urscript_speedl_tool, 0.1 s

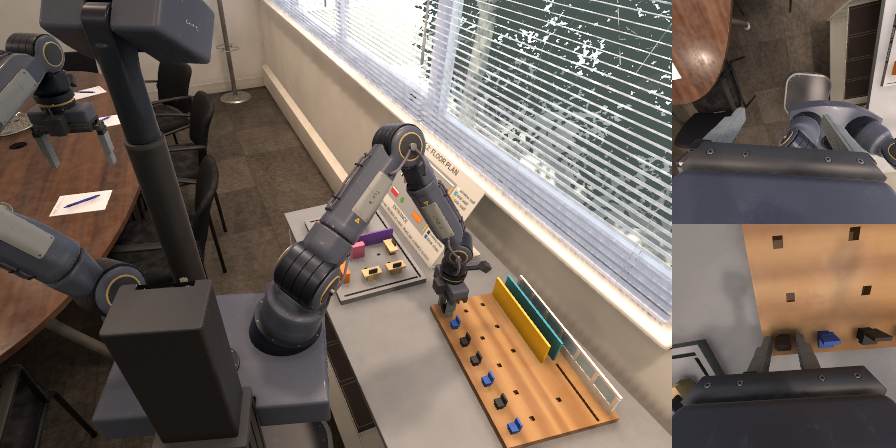R 291 919 786, 0 100 0, 23 0 -97, 34. L -558 444 804, 0 100 0, 100 0 8, 110. Base. Camera 958, -1 62 79, 100 2 0

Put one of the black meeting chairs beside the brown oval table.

speedl(in_tool([0.000, 0.000, 0.000, 0.00, 0.00, 0.00]), a=5) # right
rq_move(247) # right
speedl(in_tool([0.000, 0.000, 0.000, 0.00, 0.00, 0.00]), a=5) # left
rq_move(0) # left
set_base([0.000, 0.000, 0.00])
